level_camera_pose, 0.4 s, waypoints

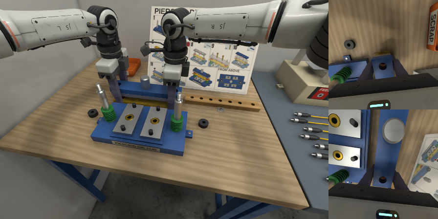R 32 352 393, 1 100 0, 18 0 98, 56. L -163 352 429, 0 100 0, 18 0 98, 56. Base. Head -3 45. Camera 365, 0 71 71, 100 0 0
R508588348501600500518500598056 L459588357500600500518500598056 B500500500 E500500

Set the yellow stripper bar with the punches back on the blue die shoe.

R508584348501600500518500598045 L459584357500600500519500598045
